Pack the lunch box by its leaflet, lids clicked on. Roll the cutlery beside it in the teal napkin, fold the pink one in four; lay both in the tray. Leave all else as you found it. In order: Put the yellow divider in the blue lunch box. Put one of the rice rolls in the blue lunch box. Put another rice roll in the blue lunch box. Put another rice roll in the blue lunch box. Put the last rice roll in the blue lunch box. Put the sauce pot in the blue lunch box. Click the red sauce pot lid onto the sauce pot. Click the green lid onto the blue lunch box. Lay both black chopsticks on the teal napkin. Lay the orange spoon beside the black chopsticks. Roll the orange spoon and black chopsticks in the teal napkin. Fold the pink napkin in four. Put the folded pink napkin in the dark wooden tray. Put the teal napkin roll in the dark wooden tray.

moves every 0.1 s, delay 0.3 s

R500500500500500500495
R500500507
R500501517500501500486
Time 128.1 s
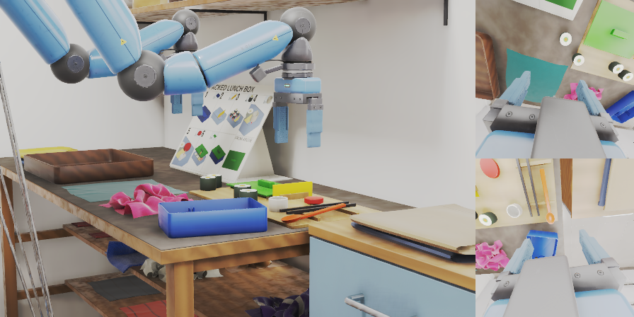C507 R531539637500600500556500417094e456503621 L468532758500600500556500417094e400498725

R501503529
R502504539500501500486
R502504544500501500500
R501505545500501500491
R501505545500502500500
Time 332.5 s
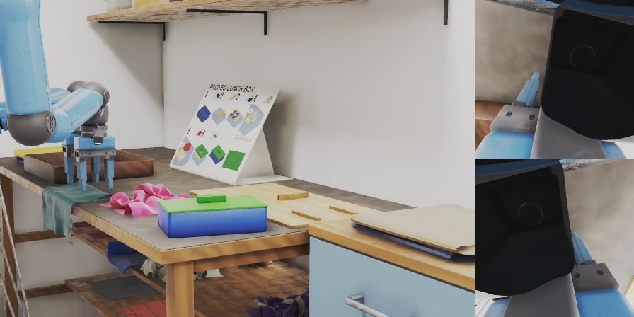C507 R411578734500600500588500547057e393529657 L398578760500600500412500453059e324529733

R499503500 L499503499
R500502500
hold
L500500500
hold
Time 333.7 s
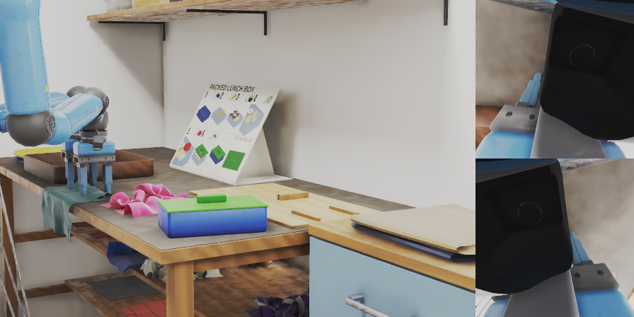C507 R411581734500600500588500547052e392529657 L398581759500600500412500453052e323529732

R501500501
hold
hold
R500500500500500499494 L500500500500500499494
hold
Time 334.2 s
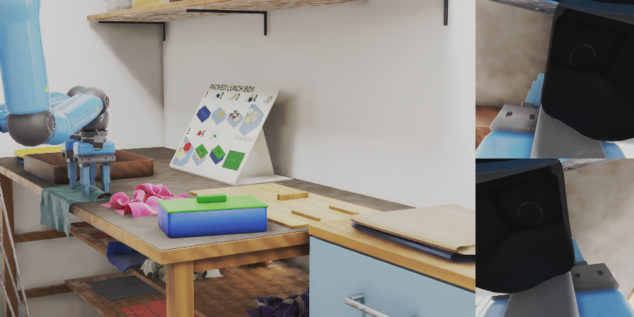C507 R411581734499600500588501547040e392529657 L398581759499600500412500453040e323529733

L501501501
hold
L500501500500500500497
L500501500500500500496
R501501501500500500494 L500501500500500500494
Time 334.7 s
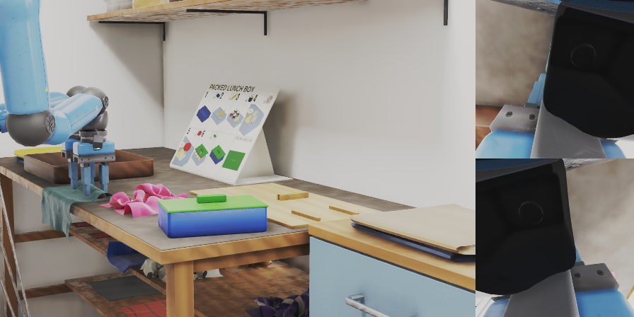C507 R411581734500600500588500547034e392529657 L398581760500600500412500453034e323529732

hold
L501501501
R501500500500500500497
hold
R500501500
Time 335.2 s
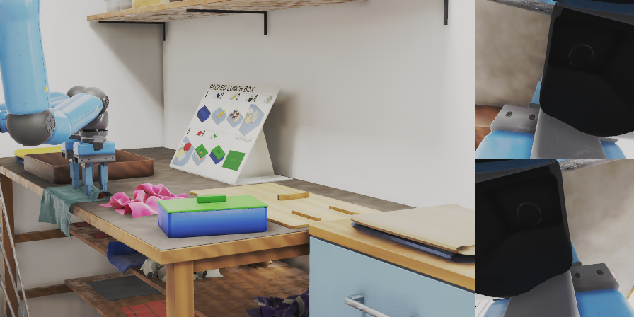C507 R411581734500600500588500547028e392529657 L398581760500600500412500453026e323529732

R500501500500500500494 L500500500500500500494
hold
R502501501501500500494 L501501501
hold
hold
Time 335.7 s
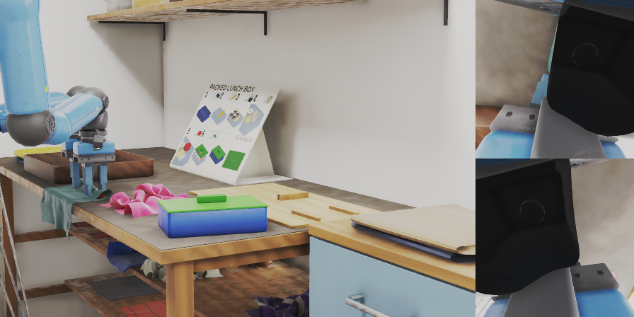C507 R411581734500600499588501547026e392529657 L398581760500600500412500453026e323529733

hold
R501501500500501499504 L500501500500500500494
hold
R501501501
L500501500500500500494
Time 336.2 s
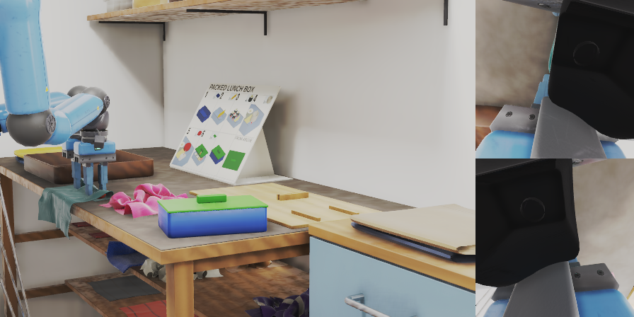C507 R411581734499600500588500548025e392529657 L398581760500600500412500453018e323529733

hold
L500501499500501500495
hold
hold
hold
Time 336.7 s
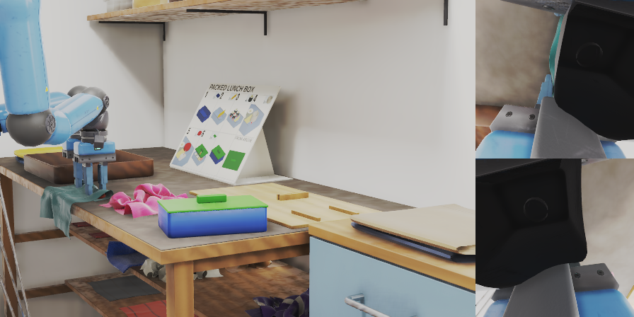C507 R411581734500600500588500548025e392529657 L398581760500600500412500453014e324529733

hold
hold
hold
hold
R502500501500501500506 L500500499500500500506
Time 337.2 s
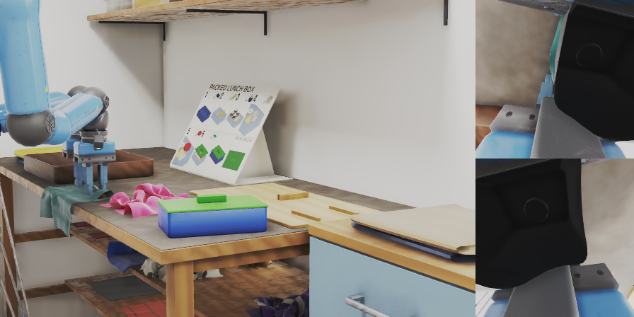C507 R411581734500600500588500547025e392529657 L398581760500600500412500453013e324529733

R501499501 L500499500
R501498501 L500498500
R501496501 L501496500
R502495501 L502495501
R504495502 L503495502
R505495503 L505495502
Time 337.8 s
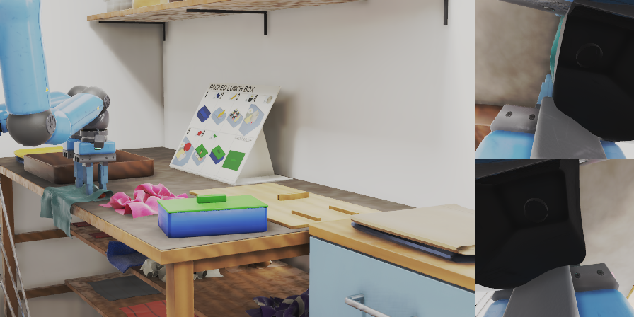C507 R411580734499600500588500547025e392529657 L399580760500600501412501453013e324530733

R506495503 L506495503
R506495504 L506495503
R506495504 L505495503
R506495503 L505495502
R505495503 L505495502
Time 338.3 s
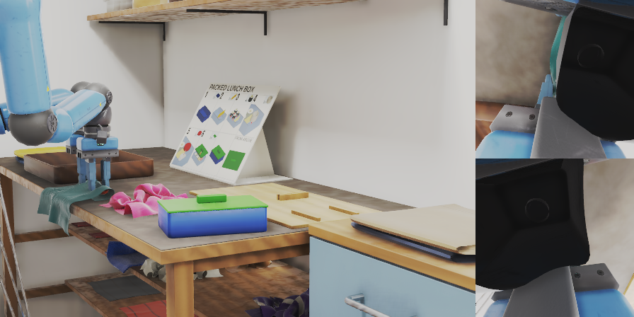C507 R414577735500600500588500547025e393529659 L401578761500600501412500453013e327530734

R504496503 L504496502
R503497502 L503497501
hold
hold
hold
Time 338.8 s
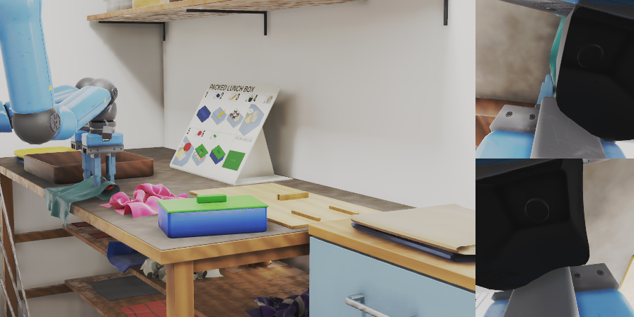C507 R416575737500600500588500547025e394528661 L404575763500600501412500453013e330530735

hold
hold
hold
hold
hold
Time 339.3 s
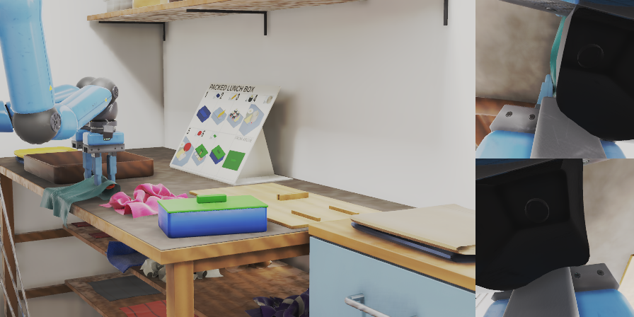C507 R417575737500600500588500547025e394528661 L404575763500600501412501453013e330530735

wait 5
R503494502501500499500 L503494501
R507488504501500498500 L506488503500501498500
R510483506501500497500 L510483505501501497500
R512479507502500496500 L512479506502500497500
R514477508502501496500 L513477507502500497500
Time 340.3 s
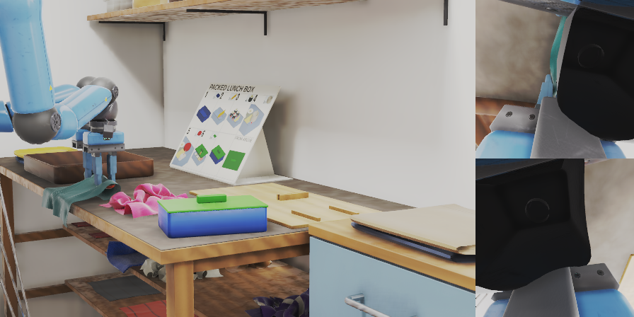C507 R417574737500600500588500547025e394528661 L405574763500600501412501453013e331530735

R514477508502500496500 L513477507502500496500
R514477508502500496500 L514477507502500496500
R515477508503501496500 L514477507502500496500
R515477508503501495500 L515478507502500495500
R516478508503500494500 L515478507503501494500
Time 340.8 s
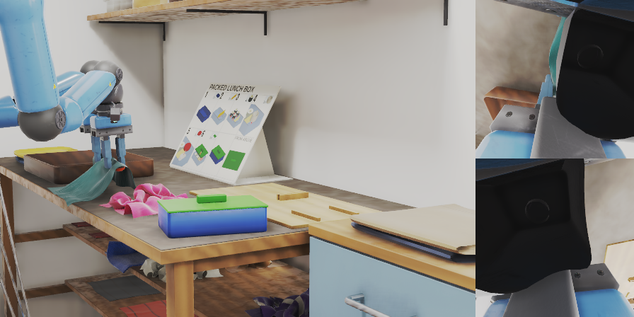C507 R424563741507600503588493547025e396527666 L411563767507600504412508453013e336530737

R516478509504500494500 L515478508503501494500
R516478509504500494500 L515479508503500494500
R516478509503501494500 L515479508503500494500
R516478509503501494500 L516479508503501495500
R517479510504501494500 L517480509503501495500
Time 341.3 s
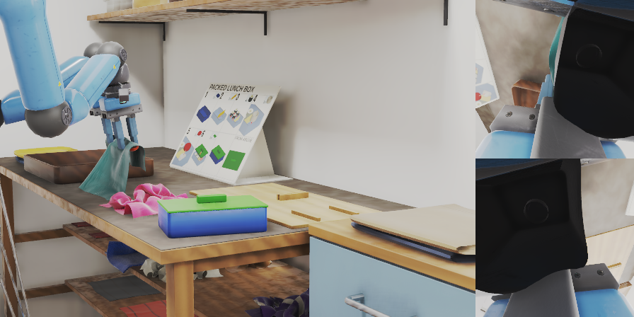C507 R432551745516598509587482546025e399526671 L420551771517598509413519454013e343529740

R519481510504500494500 L518481509503500494500
R521484511504500493500 L521484510503500493500
R523487512504501493500 L522488511504501493500
R524491513504500493500 L524492512504501493500
R525495514504500493500 L524496513503500494500
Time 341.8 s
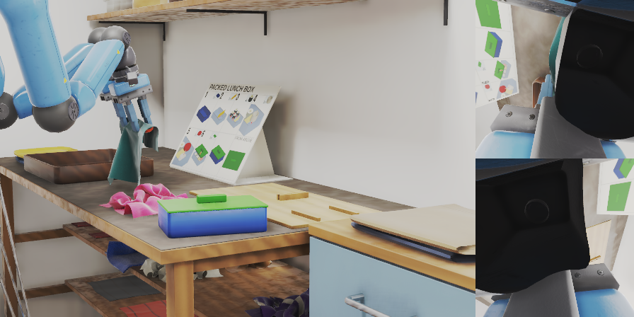C507 R442539750527595514584469545025e401523677 L429539776527595515416531455013e350527743

R525497514505500493500 L525498513503500494500
R524498513504501494500 L524499512504501494500
R518498511503501495500 L519500510503501495500
R512499507503500496500 L512500506502500496500
R506499504 L506500503
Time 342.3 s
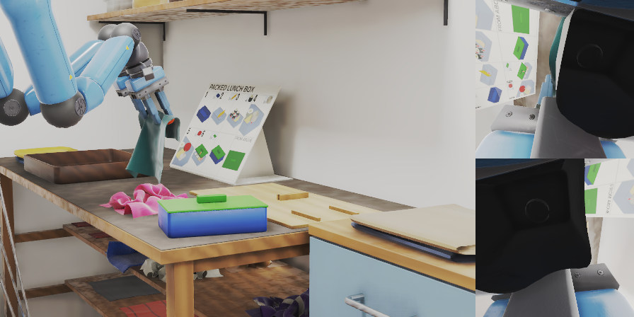C507 R455535757539590520579456543025e405521681 L442535783539590521421544458013e357525746

hold
hold
hold
hold
hold
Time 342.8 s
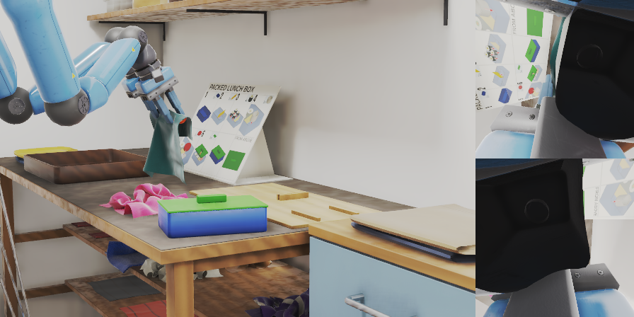C507 R461535760544587523577450541025e406520682 L448535786544586524424550459013e359524747

hold
hold
hold
hold
hold
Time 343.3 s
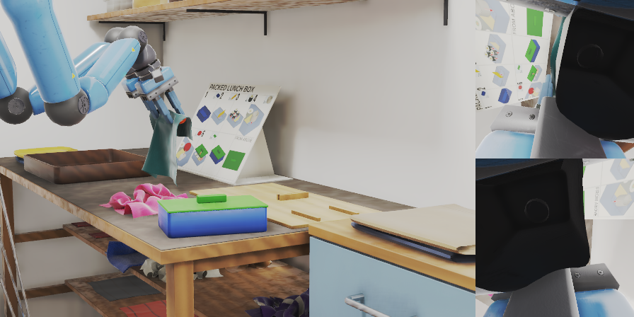C507 R461535760544587523577450541025e406520682 L448535786544586524424550459013e358524747

hold
hold
hold
hold
R498503499500500501500 L498505498500501501500
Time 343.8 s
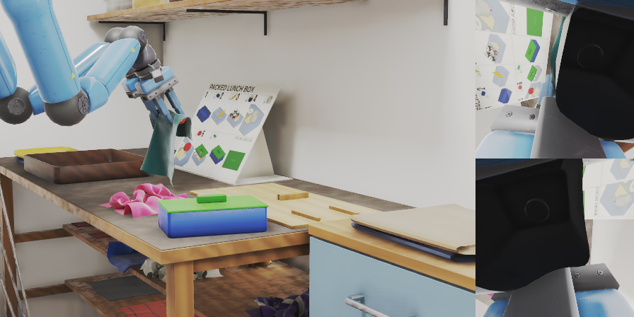C507 R461535760544587523577450541025e406520682 L448535786544586524424550459013e358524747

R496508498499500502500 L496510497499501502500
R494513497499500503500 L494514496498500504500
R492516497499500504500 L492517495498500505500
R490516495498500504500 L490517494498501505500
R488515494498501504500 L488516493498501504500
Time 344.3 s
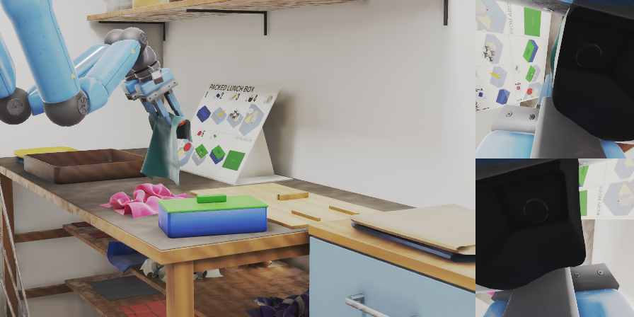C507 R460537760543588522577452542025e406521681 L448537786543587523423549459013e357525746

R487515494498501504500 L487516493498500504500
R487514494498500505500 L486515492498500505500
R487513493498500505500 L486514492497500505500
R487513493498500504500 L486514492497501505500
R486514493498501504500 L486514492498501505500
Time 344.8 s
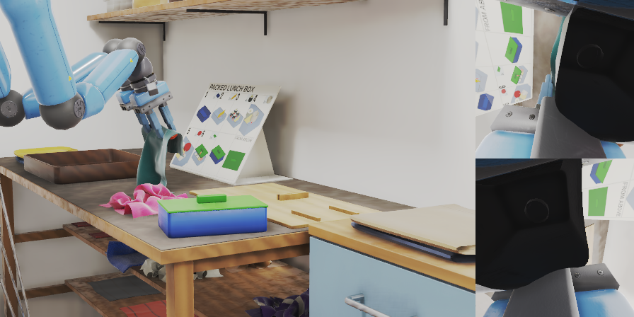C507 R455546757536591519581460543025e404522678 L442546783536591519420541457013e354526745

R486514493498501505500 L486514492498501505500
R486513493498500505500 L486514492497501505500
R487513493498500504500 L486514492497500505500
R486513493498500504500 L486514492498500505500
R486513492498501505500 L486513491498501504500
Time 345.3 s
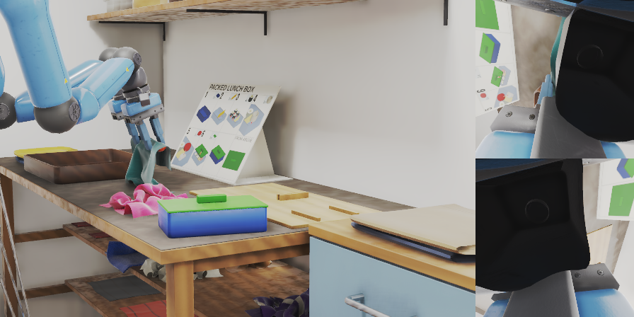C507 R447554753528595514584469544025e402524675 L435553779528595515416532456013e349527743

R486513492498501505500 L486513491498501504500
R486513493498500504500 L486513492497501505500
R486513493498500504500 L485513492497500505500
R486513492498500504500 L485513492497500504500
R486513492498501504500 L486513491498501504500
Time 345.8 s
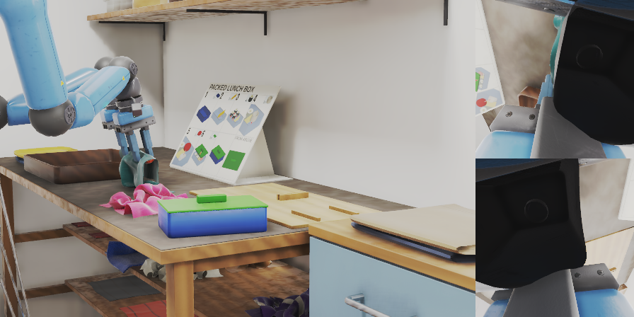C507 R440561749520598510586478546025e400525671 L427561775520597511414523454013e344528741

R486513492498501505500 L486512492498501505500
R487512493498500505500 L486512492497500505500
R487511493498500504500 L487511492497500504500
R488510494498501503500 L487510493498501503500
R488510494498501504500 L488510493498501503500
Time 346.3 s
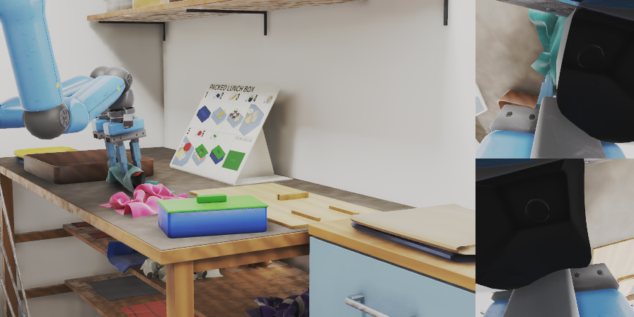C507 R432568745512599506588487546025e398526668 L419568771512599507413514453013e340529739

R488509494498500504500 L488509493498501504500
R489509494498500503500 L488508493498500504500
R489509494498500503500 L488508493498500504500
R489509494499501503500 L489508493498501503500
R490507495499501502500 L490507494498501502500
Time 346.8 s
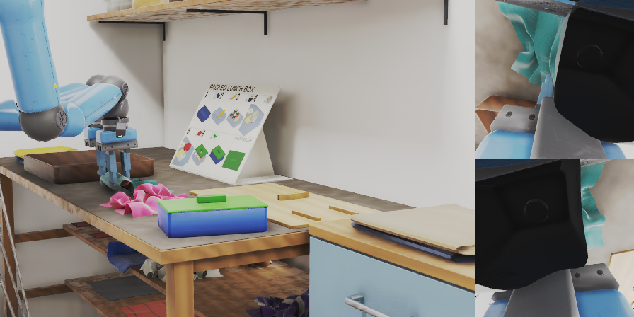C507 R425574741504600502588495547025e397527665 L412574767505600503412506453013e336530737

R492505496 L492505495
R494504497 L493504496
R494504497 L494503496
R495503497 L495503497
R497502498 L496502498
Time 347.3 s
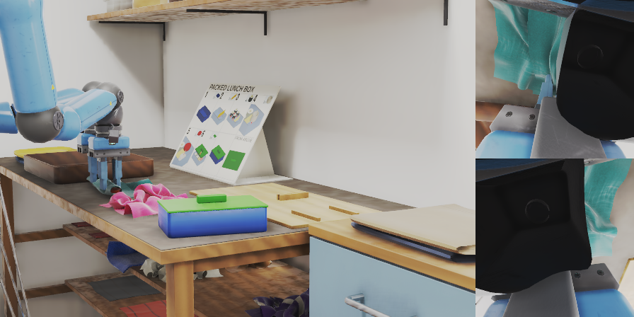C507 R419578738500600500588500547025e395528662 L406579764500600500412500453013e332530736

hold
R500500500
R500500500
hold
hold
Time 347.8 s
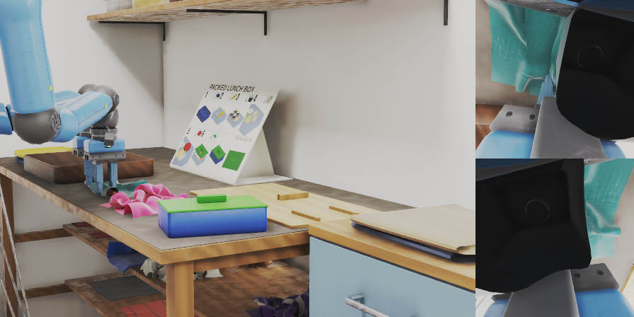C507 R417580737500600500588500547025e394528661 L404580763500600500412500453013e330530735

R500501500 L500500499
L500501499
R500501500
L500500500
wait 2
R500500500500500500513 L500500500500500500513
hold
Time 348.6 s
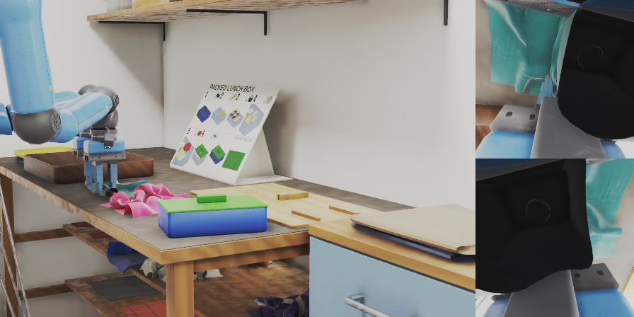C507 R417580737500600500588500547025e394528661 L404580763500600500412500453013e330530735

hold
R500500500
hold
hold
hold
R500500500
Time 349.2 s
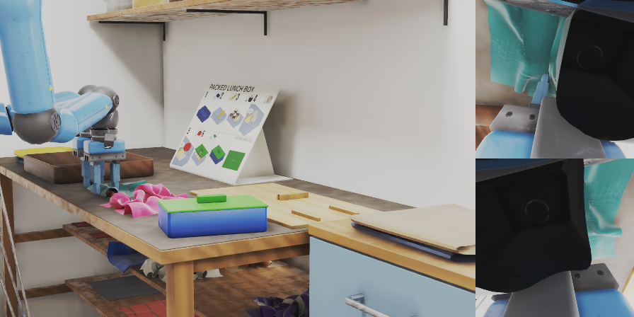C507 R417580737500600500588500547038e394528661 L405580763500600500412500453026e330530735

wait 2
R500497500 L500497500
R500493500500500500504 L500493499500500500504
R500490500 L500490499
R501488500500500500508 L500488500500500500509
R502487499 L501487502
R504486499500500500516 L502486503500500500519
R510484499 L505484505
R516483498500500500510 L509483507500500500517
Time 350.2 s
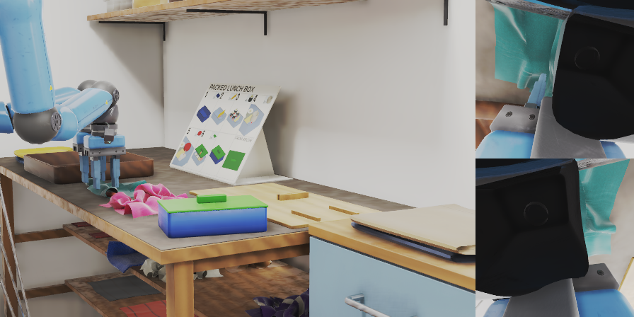C507 R417576737500600500588500547040e394528662 L405576763500600500412500453035e331530735

R521486497 L513486510
R524490497500500500510 L514490511500500501510
R525494496 L515494512
R524497496500500500504 L516496512500500500504
R519498497 L513498509
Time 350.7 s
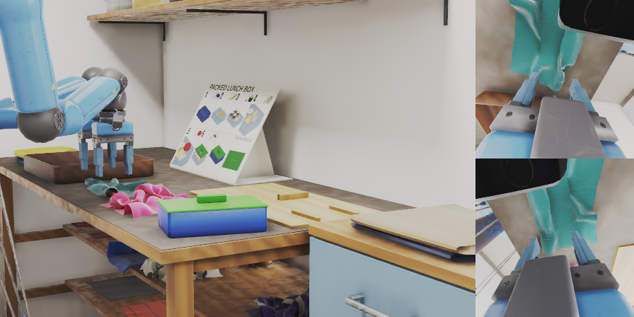C507 R424568736500600500588500547066e397528664 L408568767501600500412501453066e336529738

R513498498 L509499506
R506499499 L504499503
R502500499
L500499500
hold
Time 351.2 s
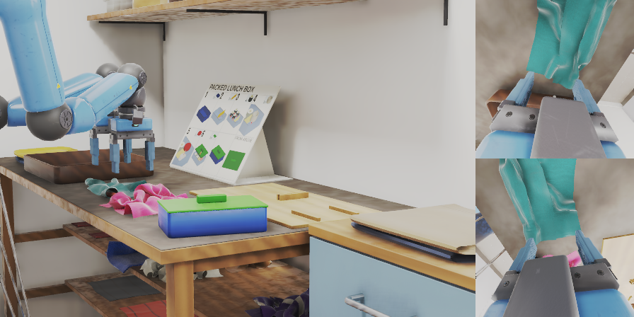C507 R435566735500600500588500547080e400527666 L416566772500600500412500453080e345528741

R500500500500500500492 L501500500500500500491
R503503501 L503503501
R507506501500500500478 L507507503500500500475
R511510501 L511510506
R513512501500500500477 L512512507500500500479
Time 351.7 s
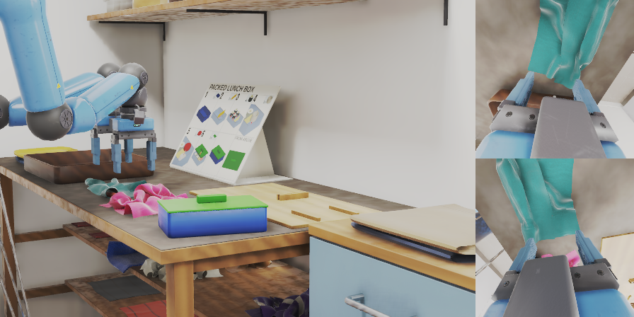C507 R436567734500600500588500547080e400527666 L417567772500600500412500453080e346528742

R512514501 L511514506
R509514502 L508515504
R505514501 L504514502
R502514500 L502513501
R500512499 L501512501
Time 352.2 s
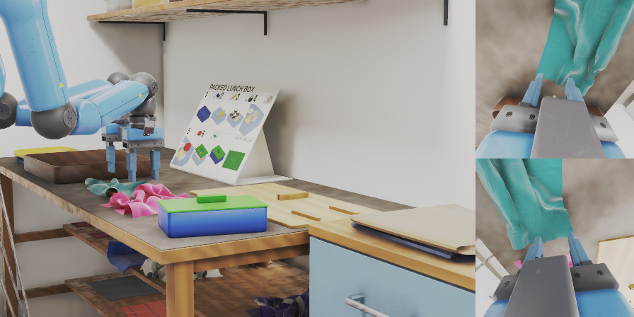C507 R442573735499600500588501547050e402526667 L422573775499600500412500453047e350527744

R500510499 L500510500
R500508500 L500507500
R500506500 L500506500
R500503500 L500504500
R500502500 L500502500
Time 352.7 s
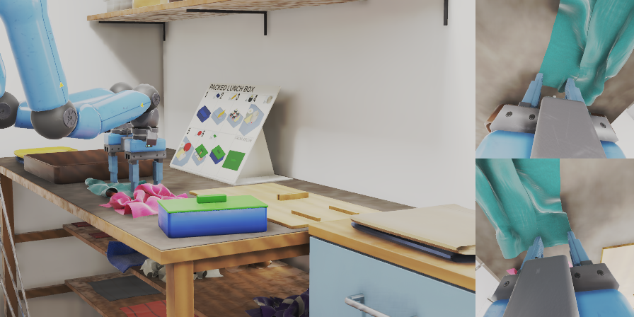C507 R443580735500600500588500547050e402526667 L423580776500600500412500453047e350527744

hold
hold
R500502500499500501494 L499501500500500500495
R499502499499500502490 L499501499500500500490
R498502499 L498501499500500500490
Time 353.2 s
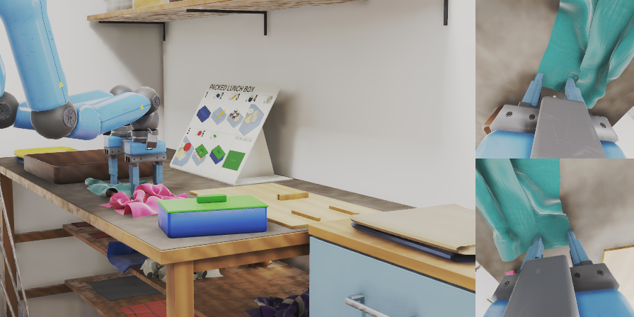C507 R443581735500600500588500547050e402526667 L423581776500600500412500453046e350527744

R497502498500500500490 L498501499500500500490
R496502497499500500494 L497501499
R496502497499500501490 L497501498500500500490
R497502498500500501496 L497501498500500500490
R497502498500500501497 L498501499500500500497
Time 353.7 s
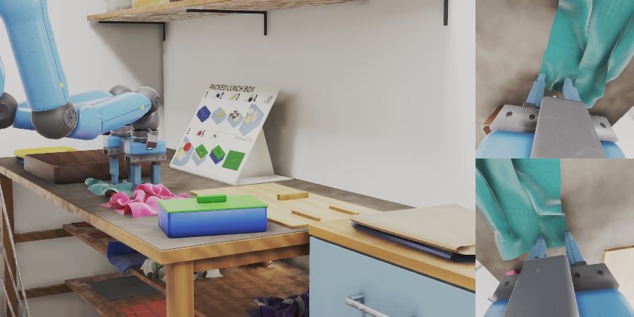C507 R442581735499600499588501547035e402526667 L422581775500600501412501453036e349527743

R497502498 L498501499
R496502498499500500490 L497501499499500500495
R496502498499500500490 L497501498
R497502498500500501497 L497501498500500500496
R497502498500500501500
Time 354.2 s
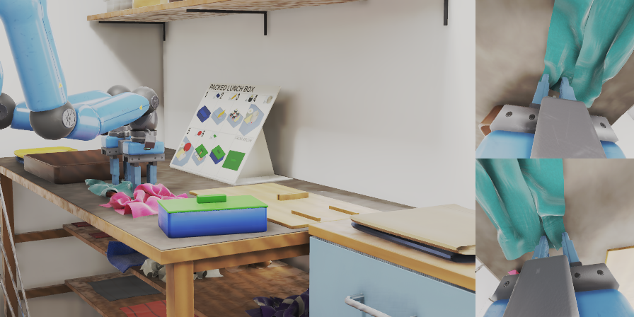C507 R441581734499600499588501547020e402527666 L421581775500600500412500453020e348528743

R496502497499500501492 L498502499500500501495
R496502497 L497502499
R496502498500500500490 L497502498500500500495
R496502498 L496502498
R497502498500500500497 L496502498500500501496
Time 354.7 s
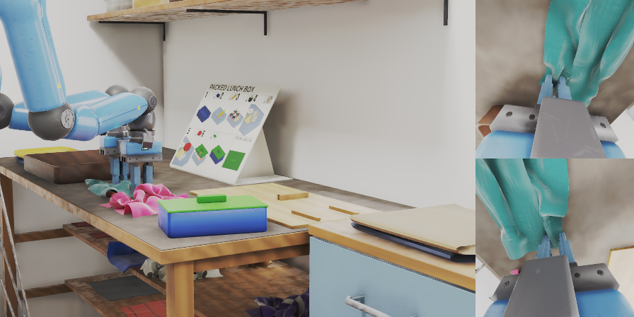C507 R440581734498600499588502547014e401527665 L420581774500600500412500453013e347528742

R497502498 L496502498
R497502498499500501495
R497502498 L497503498
R497502498500500500500 L496503498
hold
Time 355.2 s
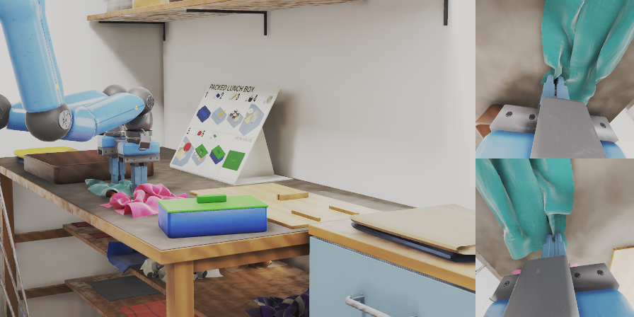C507 R439581733498600499588502547002e400527664 L419581774500600501412501453007e346528742

hold
hold
hold
R499498499500500499500 L498498500
R499494499 L497494500
R498490499501500499500 L496489501
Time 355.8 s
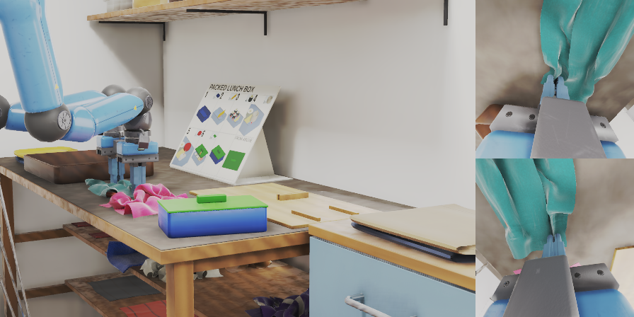C507 R438581732498600499588502547002e400527663 L419581773501600501412501453007e345528741

R496487497 L494485501
R494486495 L491484501
R493486495 L489484500
R492488495 L487486499
R490489494 L486487498
